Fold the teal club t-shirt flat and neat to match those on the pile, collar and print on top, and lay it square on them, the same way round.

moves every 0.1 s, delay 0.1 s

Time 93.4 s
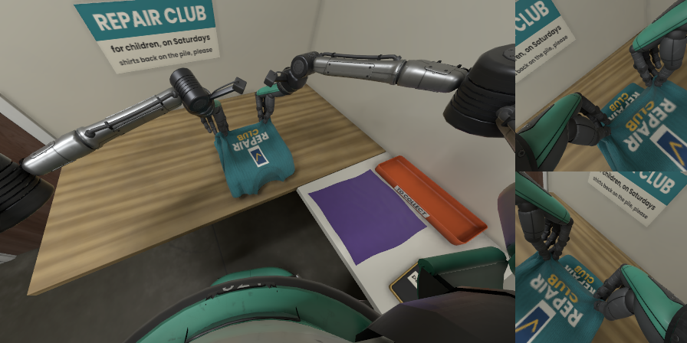C554 R506595374489598485435504576002t512535625i520550625m503554626r487548622l472549609e584528303 L474595359518598499520495402000t519463625i525448626m505448625r487453622l472451609e405553278 E491549

R495510511499500498500 L495509511498500500500
R494511512 L494511512
R493511513499499499500 L493511513498500500500
R493512514498499499500 L493511514
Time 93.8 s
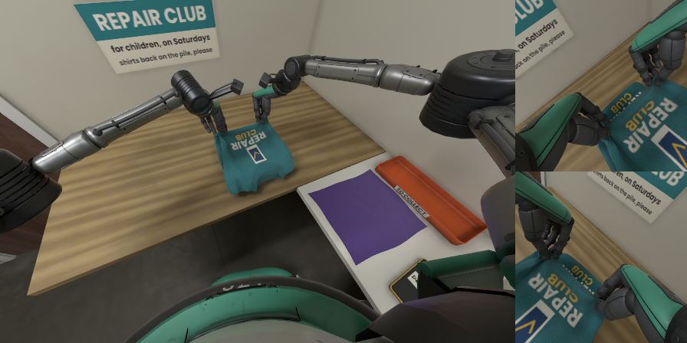C554 R504599379491598484435507576002t512535625i520550625m503554626r487548622l472549609e578531306 L472599364518598497519493402000t519463625i525448626m505448625r487453622l472451609e407554279 E491549

R494512513498500498500 L493511514498500499500
R494512513499500498500 L493511514
R494512513499500498500 L493511513498500499500
R494511513 L494510512498501500500
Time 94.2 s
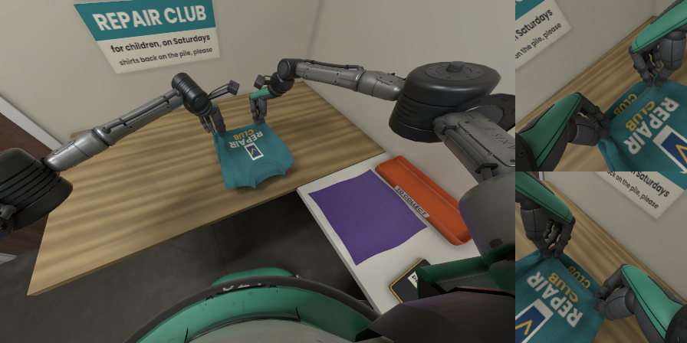C554 R502604384494598481435510575002t512535625i520550625m503553626r487548622l472549609e569536308 L470604369519598494519490402000t519463625i525448626m505448625r487453622l472451609e410554280 E491549

R494510512499500499500 L495510511
R495509511499499498500 L494509511499500500500
R495508509 L495508509
R496507508499500499500 L496506507499500500500
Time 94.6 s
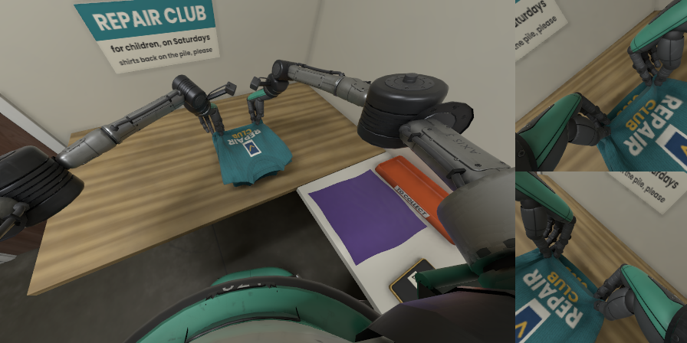C554 R499608389496598479434513574002t512535625i520550625m503554626r487548622l472549609e557540309 L467608373519598491519488403000t519463625i525448626m505448625r487453622l472451609e414555282 E491549

R497506506 L497505506499500500500
R498503503
hold
hold
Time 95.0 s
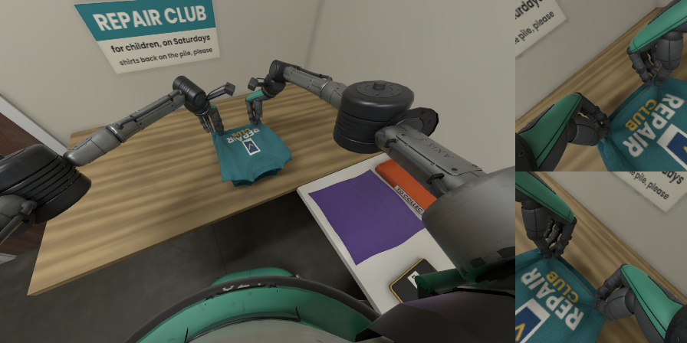C554 R498610391496597478435514574002t512535625i520550625m503554626r487548622l472549609e547543308 L467609375519598490519486403000t519463625i525448626m505448625r487453622l472451609e416555283 E491549

hold
R500498502501500501500t506532486 L499499501502500500500t500467484i494518492r500499500
R500495503503500502500t505521492i501495498m501497497r499506501l499506501 L498496502504500500500t499479491i495509496m499500499r500493501l499494501
R500494503504501503500t504501498i501510501m501510499r499516501l498517501 L498495503505500501500t497501498i497493499m499489500r499480502l498485501
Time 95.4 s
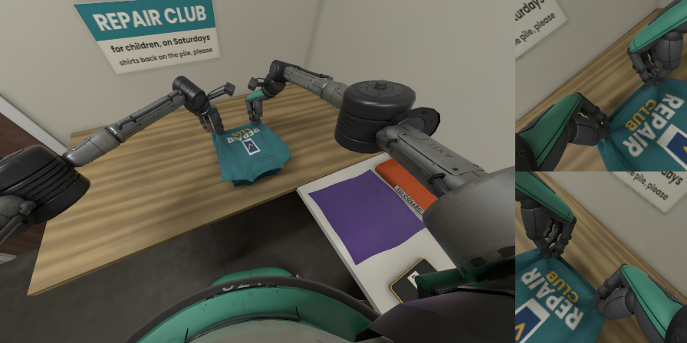C554 R498609391495598479434513574002t512535625i520550625m503554626r487548622l472549609e547543308 L466609376519598492519488402000t518462625i524447626m505448625r487452622l472451609e416555283 E491549

R499494503504501504500t503487500i501518501m501517499r500519500l500520500 L499495503505500501500t497516500i498484500m499481501r500481500l500479500e495496499
R498495504504501504500t502482501i500519499m501515499r500517499l501518499 L498497504505499501500t498519500i499483500m500484500
R497496504504501503500t500485501m500510500r501511499l502509499 L497496504505499501500t499516500i499486499r501492499l501492499
R497497504504501503500t500495500i500506499l501505499 L498497503504499501500t500506500i499494499r500494500l501494499
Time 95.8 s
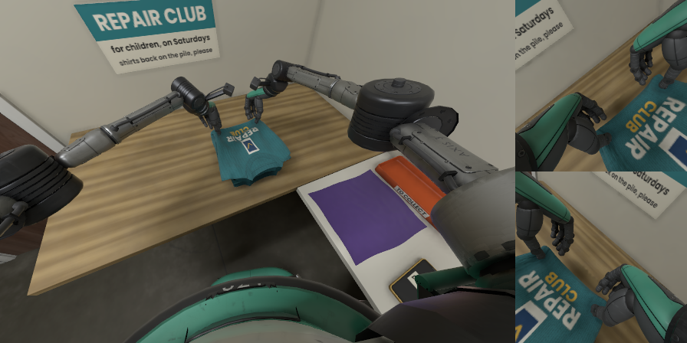C554 R498607393490598485435505576031t515524625i521569626m504570625r487569622l472571610e553542309 L465607378518598499520495402031t515476625i521431626m504429625r487433622l472430610e414554282 E491549

R499496504504501503500m500501500 L498496503505499501500t500501500i500499499r500496500
R499494503504501504500 L499494503505499501500t500499500
R499492502504501503500 L500492502505499501500
R500488501503501503500 L500488500504499501500
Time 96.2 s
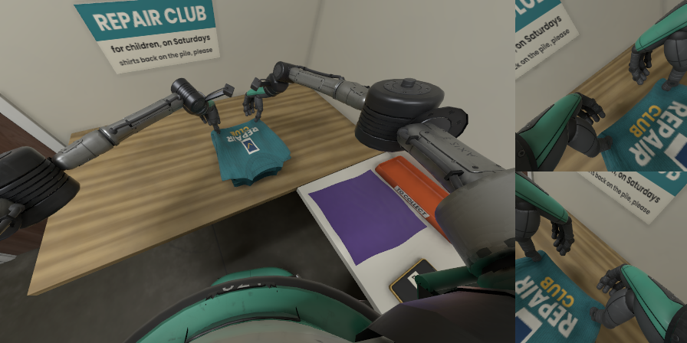C554 R497606394486599490436498577036t515521624i521572625m504572625r487572621l472574609e557542309 L465606379517598505521502402036t515479624i521428625m504428625r487428622l473426609e413555281 E491549

R500485499502500502500e512489501 L500485499
R502483496 L501483496502500500500
R503482492501500501500 L504483493
R505480489 L506481489501500500500
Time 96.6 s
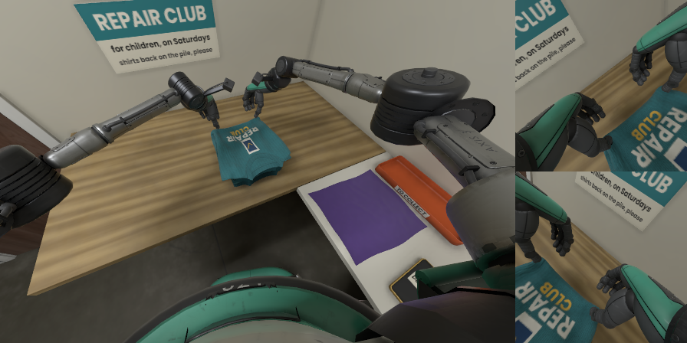C554 R497600394484598493436495577036t515522624i521572625m504572625r487573621l472574609e562538309 L465600378516598509521506402036t515478624i521428625m504428625r487428622l473426609e411553281 E491549

R506477487501500501500 L507477487501500501500
R508477484501500501500 L508475484502500501500
R509477481501500501500 L509476481
R512480479501500501500 L509481477501500501500e490493496
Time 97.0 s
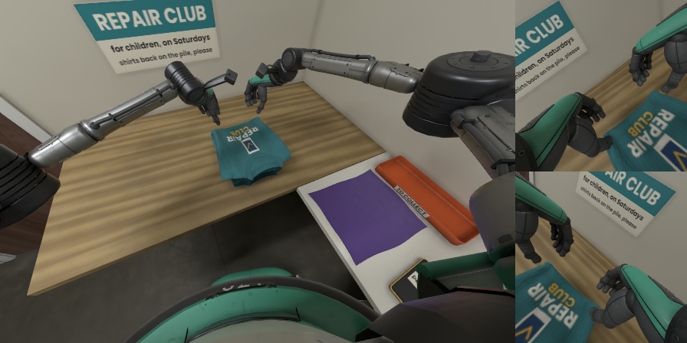C554 R500591389482598495437493577036t515522624i521572625m504572625r487573621l472574609e572532307 L468591373515598511522508403036t515478624i521428625m504428625r487428622l473426609e408552280 E491549

R514484477502500500500 L510485474501500501500
R517487475502500500500e532484486 L509489471501500502500
R518488473502500499500 L510489469501500502500
R520489471502500499500 L508490466500500503500
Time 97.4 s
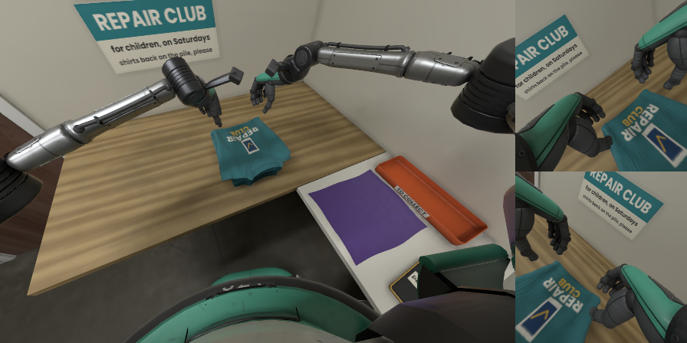C554 R505585379482598498437490577036t515522624i521572625m504572625r487573621l472574609e585526303 L471585363513598513522510403036t515478624i521428625m504428625r487428622l473426609e404550277 E491549

R522492470502500499500 L508492464500500503500
R524493470502500499500 L506493462500501503500
R524493471502500499500 L506494462500501502500
R524495471 L505495462500500502500e491498494
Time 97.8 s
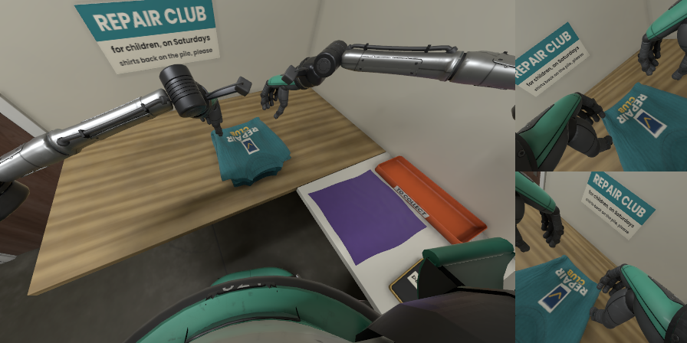C554 R514582368483599502437488577036t515522624i521572625m504572625r487573621l472574609e598523295 L474582348510598515521512403036t515478624i521428625m504428625r487428622l473426609e400550275 E491549

R523496473501500499500e526498475 L504497463500500502500e493497495
R522498475501500499500e523499476 L503498466500500503500
R520497478 L503499469
R518499481501499499500 L502500473
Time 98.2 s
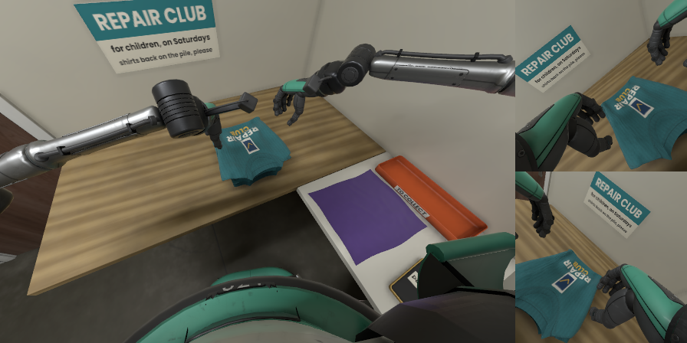C554 R523580357484599504437487577036t515522624i521572625m504572625r487573621l472574609e609522285 L475580334507599516521514403036t515478624i521428625m504428625r487428622l473426609e397549272 E491549

R515500484 L501500478500500501500
R509500491 L501499488
R503500496500500500500
L500500500
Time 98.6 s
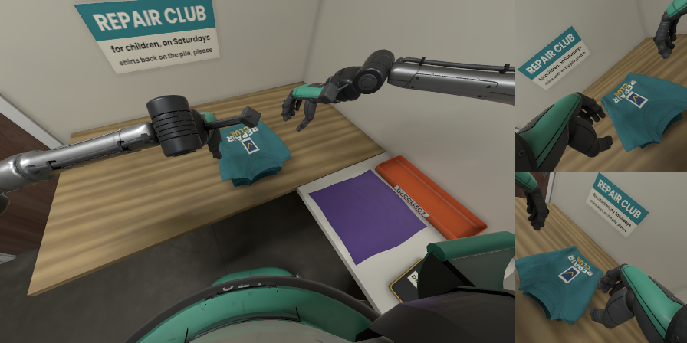C554 R528580352485599505437486576036t515522624i521572625m504572625r487573621l472574609e615523278 L476580327506599516520514403035t515478624i521428625m504428625r487428622l473426609e396550271 E491549

hold
hold
R495499507t500494500i500506500m500505500r500506500l500506500 L498500508t500506500i500494500m500494500r500494500l500494500
R490500516499500500500m500506500 L495500517499500499500r500493500
